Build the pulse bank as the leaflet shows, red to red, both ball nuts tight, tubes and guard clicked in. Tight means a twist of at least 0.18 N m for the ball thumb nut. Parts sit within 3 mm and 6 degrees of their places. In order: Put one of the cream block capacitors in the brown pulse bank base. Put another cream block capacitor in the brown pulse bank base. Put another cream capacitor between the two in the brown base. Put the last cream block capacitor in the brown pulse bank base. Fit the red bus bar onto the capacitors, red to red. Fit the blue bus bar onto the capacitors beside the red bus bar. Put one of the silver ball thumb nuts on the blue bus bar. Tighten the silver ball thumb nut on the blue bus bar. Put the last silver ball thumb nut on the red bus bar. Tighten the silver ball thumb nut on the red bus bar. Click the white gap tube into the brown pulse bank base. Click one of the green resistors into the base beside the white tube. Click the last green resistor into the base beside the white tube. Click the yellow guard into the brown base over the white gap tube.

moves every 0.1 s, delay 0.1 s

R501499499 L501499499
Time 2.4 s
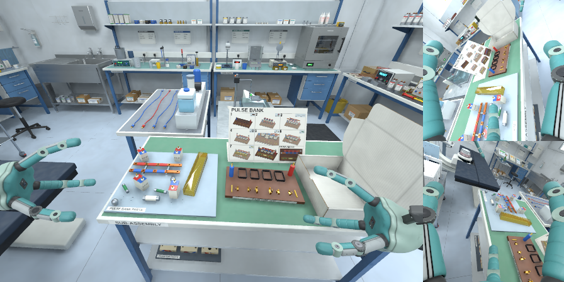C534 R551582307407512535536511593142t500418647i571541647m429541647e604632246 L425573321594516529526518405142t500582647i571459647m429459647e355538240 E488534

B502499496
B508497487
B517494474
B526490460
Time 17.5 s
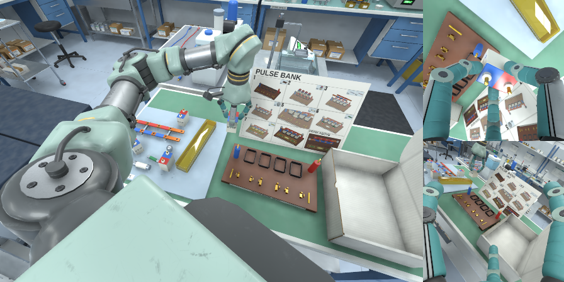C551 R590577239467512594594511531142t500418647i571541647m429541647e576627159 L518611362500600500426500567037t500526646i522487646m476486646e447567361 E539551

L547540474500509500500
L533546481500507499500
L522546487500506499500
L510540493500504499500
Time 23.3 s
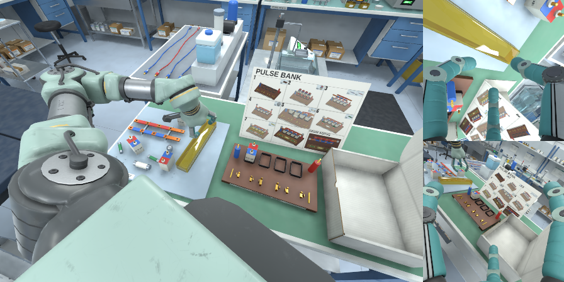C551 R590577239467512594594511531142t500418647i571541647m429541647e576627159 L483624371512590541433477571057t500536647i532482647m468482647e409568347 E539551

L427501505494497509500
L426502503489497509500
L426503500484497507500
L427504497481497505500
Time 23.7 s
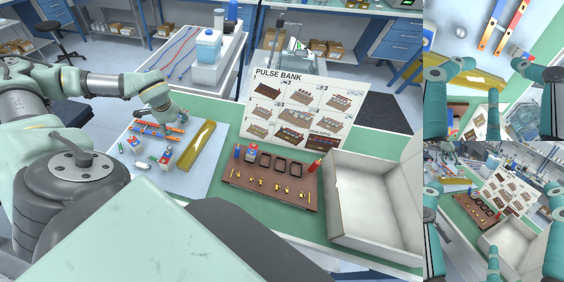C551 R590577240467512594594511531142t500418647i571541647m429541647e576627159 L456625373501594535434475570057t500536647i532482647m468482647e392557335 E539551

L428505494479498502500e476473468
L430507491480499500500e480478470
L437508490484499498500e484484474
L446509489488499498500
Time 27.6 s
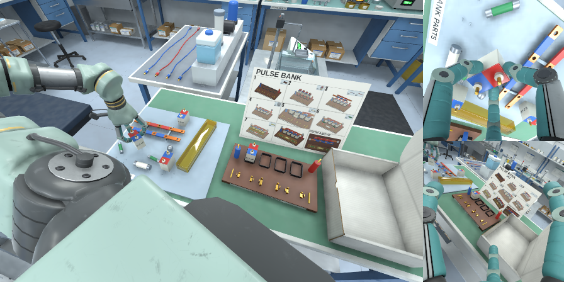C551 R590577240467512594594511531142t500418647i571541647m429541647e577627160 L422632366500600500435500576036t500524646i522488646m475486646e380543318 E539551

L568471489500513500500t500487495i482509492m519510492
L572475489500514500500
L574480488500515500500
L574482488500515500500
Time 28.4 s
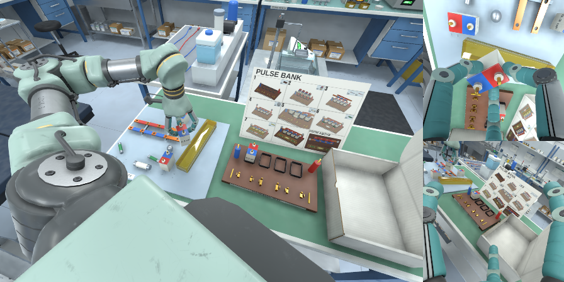C551 R590577240467512594594511531142t500418647i571541647m429541647e576627159 L474618359500600501467499594035t500523646i522488646m476486646e402562343 E539551

L576494488500518500500
L575495488500518500500
L576498488500518500500
L575499488500517499500i482508492m519509492
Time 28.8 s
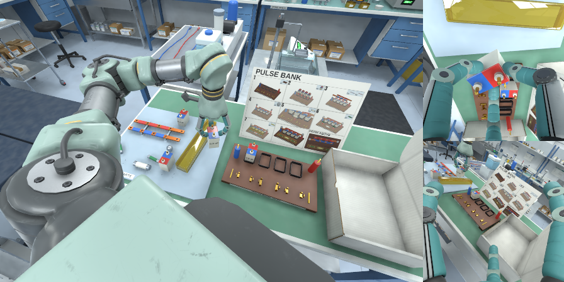C551 R590577239467512594594511531142t500418647i571541647m429541647e576627159 L501616355499600500489500599035t500523646i522488646m476486646e429569356 E539551

L575502488500517499500
L575504488500517499500
L574507489500516500500
L573510489500515500500
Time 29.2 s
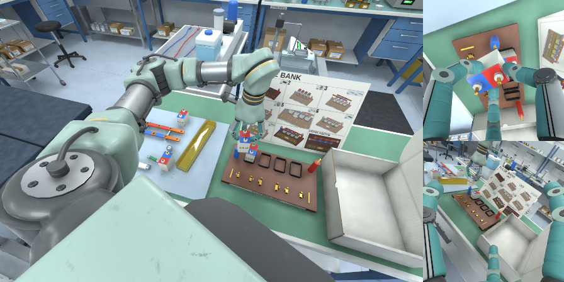C551 R590577239467512594594511531142t500418647i571541647m429541647e576627159 L529618350499600500511500599035t500523646i522487646m476486646e457570361 E539551

L571516489500514499500
L568521490500513499500
L558527491500511499500
L545531493501509499500t500488495i481508491
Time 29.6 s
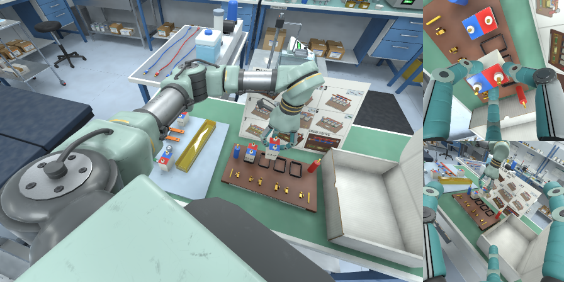C551 R590577239467512594594511531142t500418647i571541647m429541647e575627159 L554624347499600499528501596035t500523646i522487646m476486646e482571356 E539551

L528531496501506499500
L514528499500504499500
L504518500500502499500
hold
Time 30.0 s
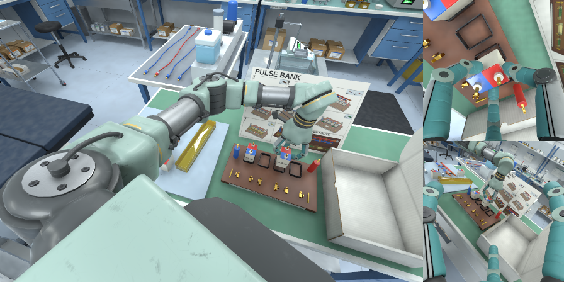C551 R590578239467512594594511531142t500418647i571541647m429541647e575627159 L565636345499600500535501594035t500523646i522487646m476486646e494576351 E539551

hold
hold
hold
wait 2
L497498501
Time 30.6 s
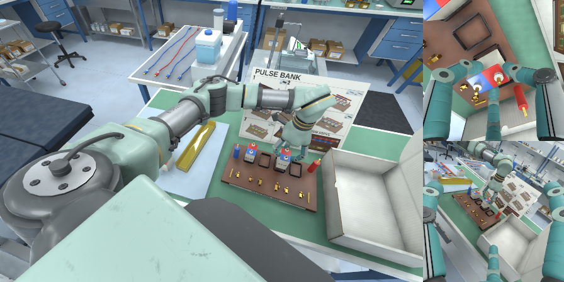C551 R590578239467512594594511531142t500418647i571541647m429541647e575627159 L565637345500600500536500593035t500523646i522487646m476486646e495578350 E539551

hold
hold
Li481507491
hold
hold
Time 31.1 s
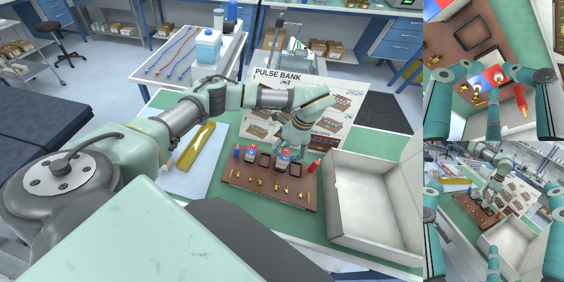C551 R590577239467512594594511531142t500418647i571541647m429541647e575627159 L565637346500600500535500594035t500523646i522487646m476486646e494578350 E539551

hold
L499501499499500499500
L499503499498501499500t500489495m520509491
L499505499
L499505500
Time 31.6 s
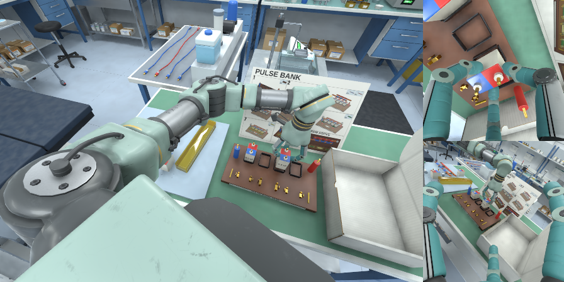C551 R590577239467512594594511531142t500418647i571541647m429541647e575627159 L565638345500600499536501593035t500523646i522487646m475486646e494579350 E539551

L499505500
L498505500
L498504499
L498504499
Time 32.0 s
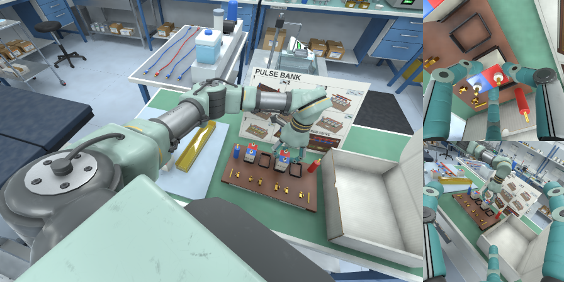C551 R590577239467512594594511531142t500418647i571541647m429541647e575627159 L565640345500600498536501593035t500523646i522487646m475486646e494580350 E539551

L498504500
L498504500
L499503500
Lm521508491
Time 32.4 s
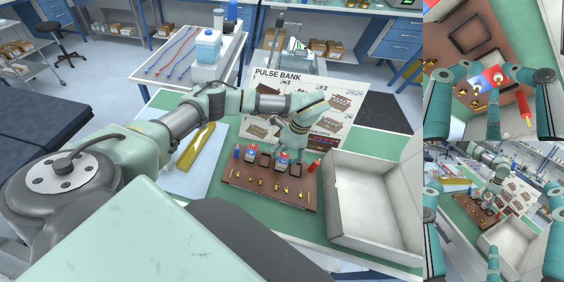C551 R590577239467512594594511531142t500418647i571541647m429541647e575627159 L565642345500600498536501593035t500523646i522487646m475486646e494581349 E539551

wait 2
Lt500494498i489504496m511505496
Lt500499500i499500500m501501500
Lt500502500i501499500m499500500
Lt500503500i502499500m498499500
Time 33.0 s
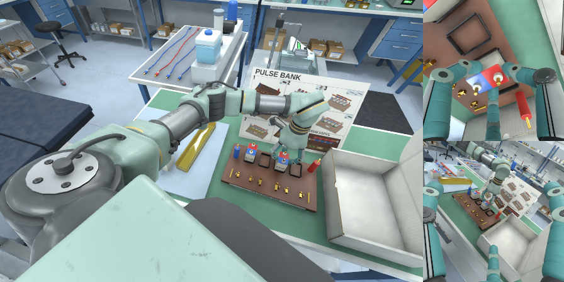C551 R590578239467512594594511531142t500418647i571541647m429541647e575627159 L565642346500600498536501593037t500523646i523486647m475485646e494582349 E539551

Lt500504500i502498500m497498500
hold
Li501499500
Lt500503500i501500500m501501500
Li501500500
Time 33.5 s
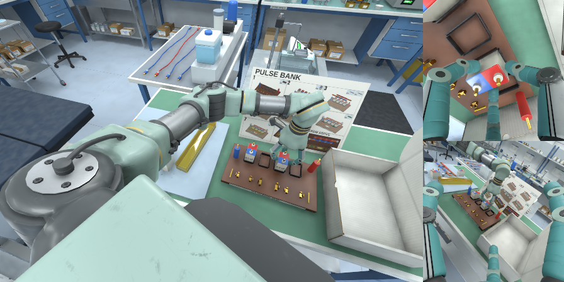C551 R590577239467512594594511531142t500418647i571541647m429541647e575627159 L565643345500600498536501593044t500528646i525484647m472483647e494582349 E539551

L498498500t500503500i501500500
hold
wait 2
L498488499
L497477500501500499500t500505500i504498500m496498500
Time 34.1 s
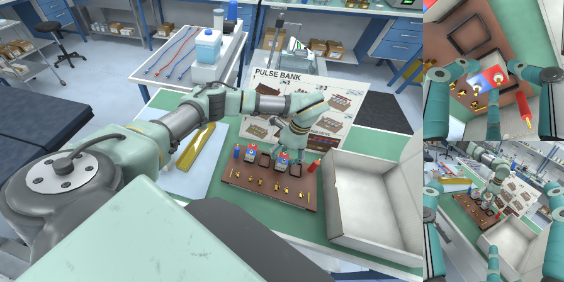C551 R590577239467512594594511531142t500418647i571541647m429541647e575627159 L565643345500600498536501593046t500531646i526484647m473485647e494582349 E539551

L491467504502500497500t500506500i505497500m496497500
L481465509504500495500
L465469518508499491500i503499500e452493519
L451476527513499486500e432499520
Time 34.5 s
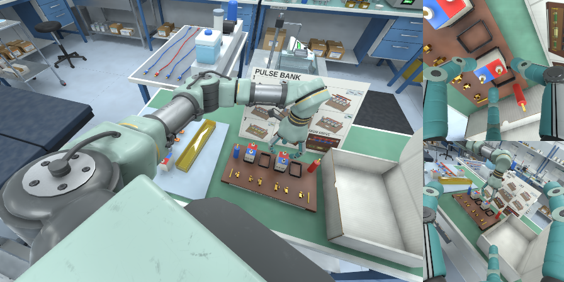C551 R590578239467512594594511531142t500418647i571541647m429541647e575627159 L561632348505600502536497593056t500536646i531482647m469482647e490577353 E539551

L440485532518499483500e416499518
L438491533521499483500e412500511
L442495529522499486500e421502503
L448497526521499489500e433502497
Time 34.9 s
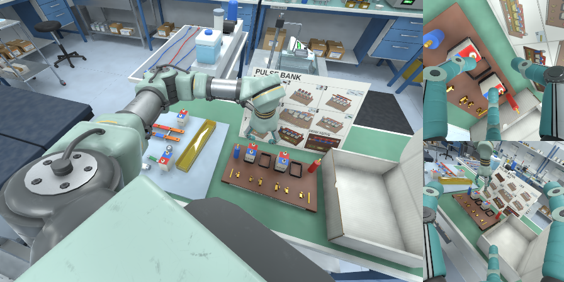C551 R590577239467512594594511532142t500418647i571541647m429541647e576627159 L542627360524594524531469590057t500537646i532482647m469482647e463576359 E539551

L458498522518499492500e447488498
L470499516512499495500e465482499
L482499510507499498500e483480501
L487499506504499500500e491480502
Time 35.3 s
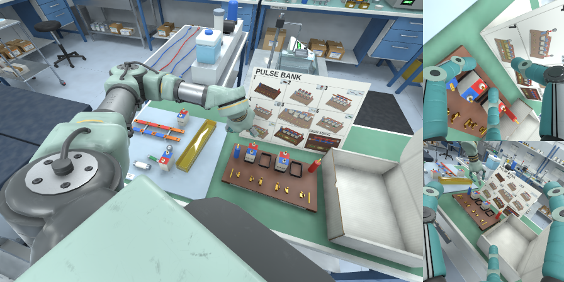C551 R590577239467512594594511531142t500418647i571541647m429541647e576627159 L528626368533584543526449582057t500537646i532482647m469482647e442573359 E539551

L489500506503499500500e494481502
L488499506503499500500e493479502
L488499505503499500500e495478502
L488499505503500500500e497474502
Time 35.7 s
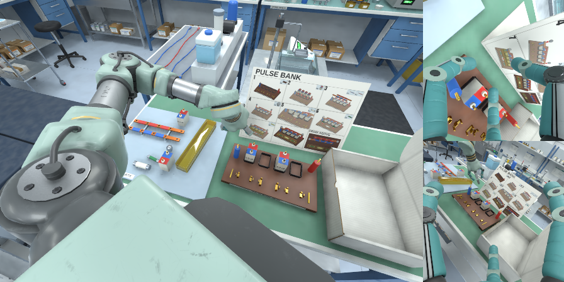C551 R590577239467512594594511531142t500418647i571541647m429541647e576627159 L524626371532582547525445580057t500537646i532482647m469482647e438566359 E539551

L488499505503500500500e500474501
Re501499500 L491500505503500500500e506465503
L491499504503500500500e516452502
L481500510502499502500e511453499
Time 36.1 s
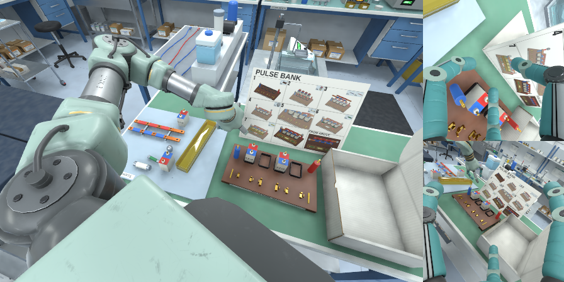C551 R590578239467512594594511531142t500418647i571541647m429541647e576627159 L521627373532580550525442577057t500537646i532482647m469482647e437556360 E539551

L463499521501497506500e483478494
L447500531498496510500e457502489
L438503536492496513500e449512486
Re499499500 L436505538485497515500e459505487
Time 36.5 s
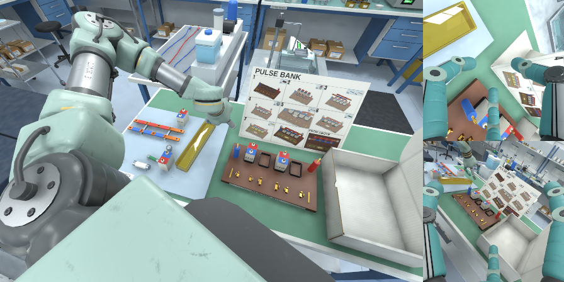C551 R590577239467512594594511531142t500418647i571541647m429541647e576626159 L507626381524583551527444578057t500537646i532482647m469482647e432545359 E539551

L438504539479498515500e471500489
L441503538475499514500e483499493
L443505536474499511500
L446506533475500508500
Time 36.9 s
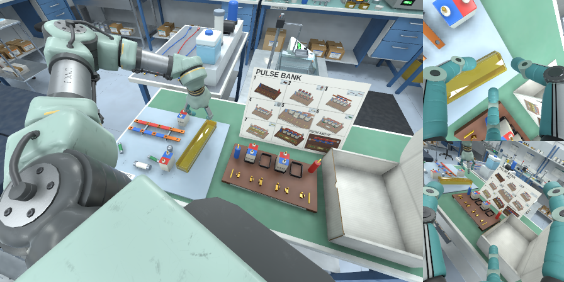C551 R590577239467512594594511531142t500418647i571541647m429541647e576627159 L485629395507596528533471590057t500537646i532482647m469482647e420547354 E539551

L452505530480500504500
L459505525485500502500
L467505519490500501500
L476505513494501501500
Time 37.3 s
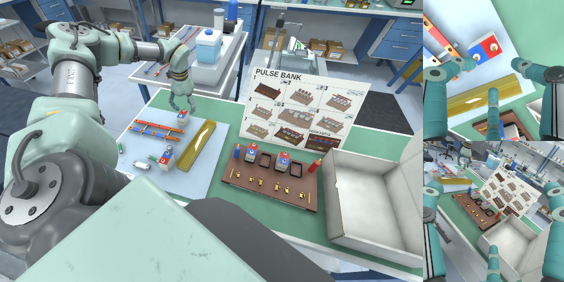C551 R590577239467512594594511531142t500418647i571541647m429541647e576627159 L468632405502600504533496594057t500537646i532482647m469482647e421548354 E539551

hold
hold
L500498499
hold
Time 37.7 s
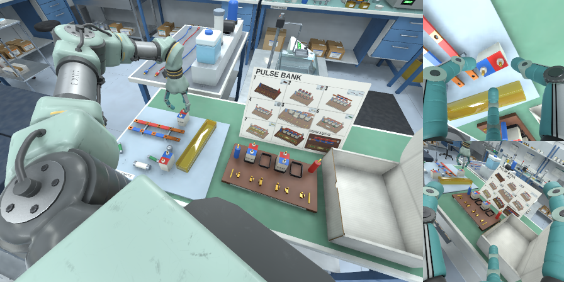C551 R590577239467512594594511531142t500418647i571541647m429541647e576627159 L463633408501600500534500594057t500537646i532482647m469482647e422550355 E539551

hold
hold
hold
L501499498
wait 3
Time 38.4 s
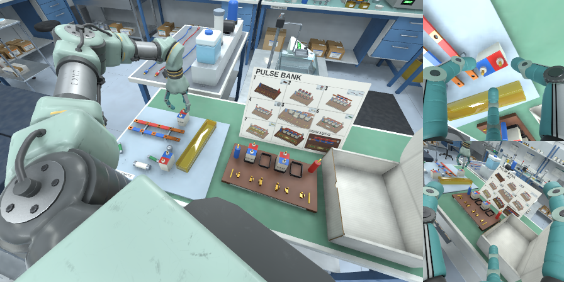C551 R590577239467512594594511531142t500418647i571541647m429541647e576627159 L464633408501600500534500594057t500537646i532482647m469482647e422550355 E539551

L501504499500500501500
L501511499
L501517499
L501520500
L501518499
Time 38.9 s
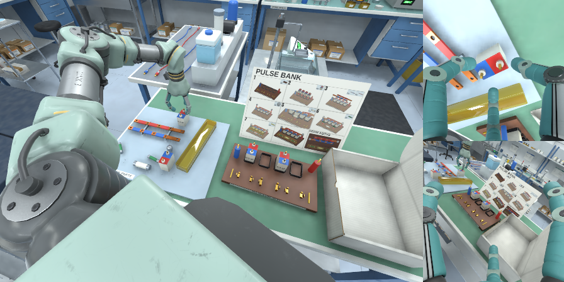C551 R590577239467512594594511531142t500418647i571541647m429541647e576627159 L464637408500600500534500594057t500537646i532482647m469482647e424551356 E539551

L500515499t500497500i496502500m504502500
L499509499t500496500i495503500m504503500
L500506499t500496500m504503500
L500502498t500496500i495503500m504503500
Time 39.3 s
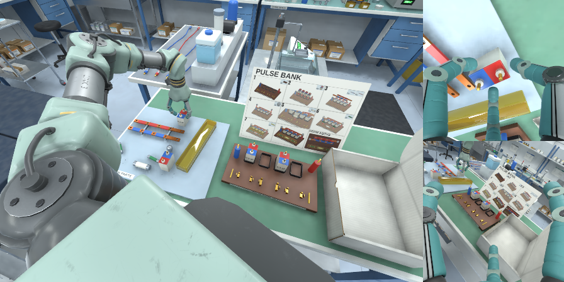C551 R590577239467512594594511531142t500418647i571541647m429541647e576627159 L464643408500600500534500594052t500534646i529483647m471483647e426554356 E539551

Lt500496500i495503500m504502500
Lt500496500i495503500m504502500
Lt500496501i495503500m505502500
Lt500496501i500500499m500500499
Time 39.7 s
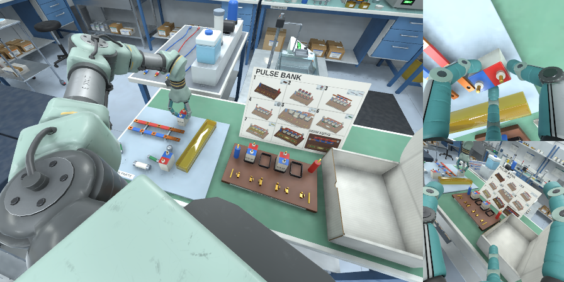C551 R590577239467512594594511531142t500418647i571541647m429541647e576627159 L464644408500600500534500594042t500530646i525486647m475486647e426555356 E539551

Lt500499500i497501499m502501499
Lt500495497i490505496m509505496
L500497499t500490495i483509493m517509493
L502489498t500487494i480511490m520511491
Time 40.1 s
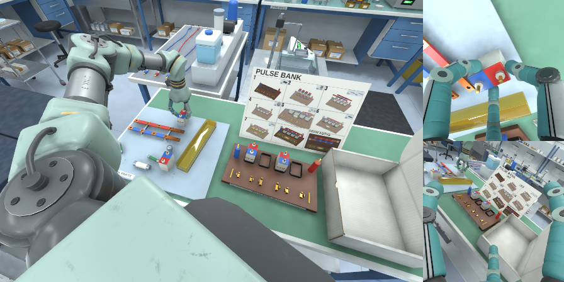C551 R590577239467512594594511531142t500418647i571541647m429541647e576627159 L464644408500600500534500594040t500527647i524487647m475486646e426555356 E539551

L506478495t500488495i481510491
L517471488m519509492
L529468480
L542468471
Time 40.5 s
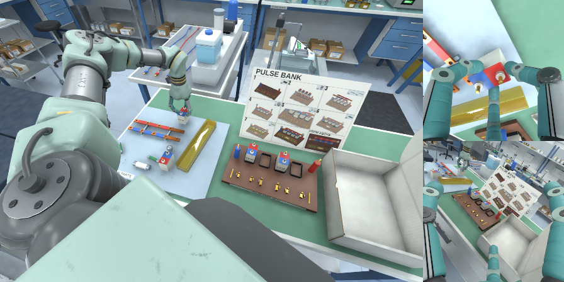C551 R590577239467512594594511531142t500418647i571541647m429541647e576627159 L466639406500600500534500594037t500526645i523488646m476487646e425552356 E539551

L551468465e515480504
L557469462
L559471461
L560474460
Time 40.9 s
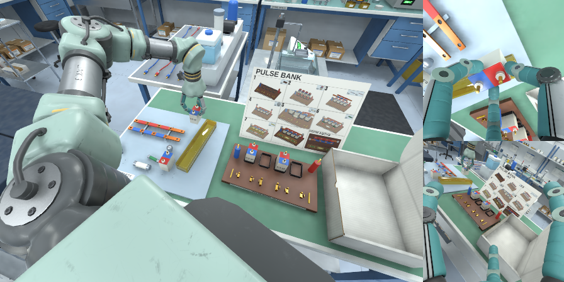C551 R590577239467512594594511531142t500418647i571541647m429541647e576627159 L483628395500600500534500594036t500526645i523488646m476487646e429545357 E539551

L560477459i481508491
L561479459
L561482459500500500500
L562486459e553489504
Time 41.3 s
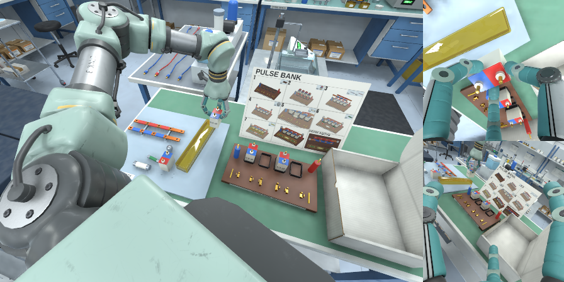C551 R590577239467512594594511531142t500418647i571541647m429541647e576627159 L505620381500600500534500594036t500526645i523488646m476487646e441540359 E539551

L562490458
L562495458
L561502458
L558513461
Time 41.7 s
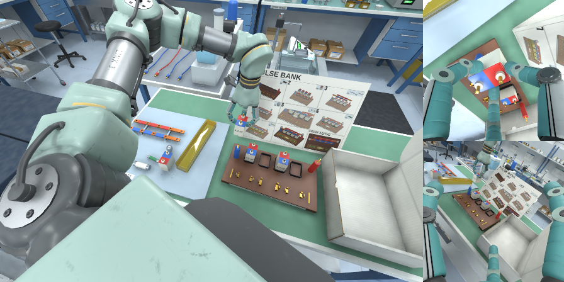C551 R590577239467512594594511531142t500418647i571541647m429541647e576627159 L528616366499600500534500594036t500526645i523488646m476487646e460537360 E539551

L553523464t500489496i480508492m520508492
L542533472
L528539480
L515538489
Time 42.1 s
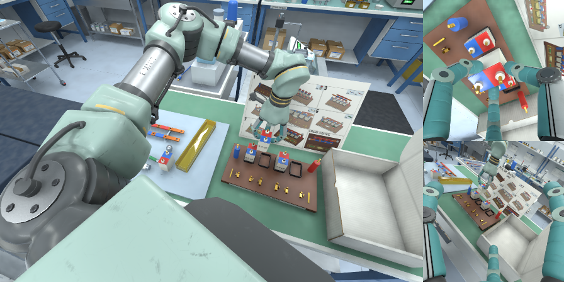C551 R590577239467512594594511531142t500418647i571541647m429541647e575627159 L547624353499600500534500594037t500526645i523488647m476487646e481543358 E539551

L505531495
L500518499
hold
hold
